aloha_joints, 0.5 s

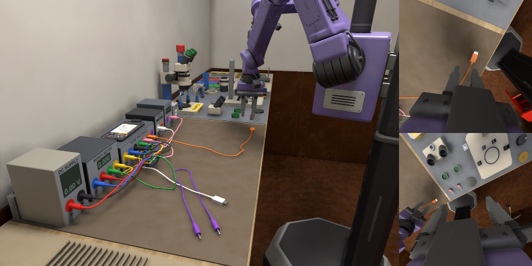R joints 139 39 61 105 94 104 -157, 447 -143 260, 0 0 -100, 0 -100 0, 94. L joints 156 -2 27 127 -9 -39 -13, 371 103 79, 0 2 -100, -90 -44 -1, 29. Torso joints 637. Base. Camera -35 1086 412, 50 -78 -37, -84 -54 0
[2.729, -0.026, 0.473, 2.211, -0.154, -0.674, -0.221, 0.31, 2.430, 0.672, 1.063, 1.841, 1.644, 1.817, -2.737, 1.00, 0.637, 0.000, 0.000, 0.000]

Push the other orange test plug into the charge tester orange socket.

[2.710, -0.056, 0.543, 2.216, -0.178, -0.644, -0.244, 0.31, 2.430, 0.674, 1.063, 1.843, 1.644, 1.816, -2.736, 1.00, 0.637, 0.000, 0.000, 0.000]
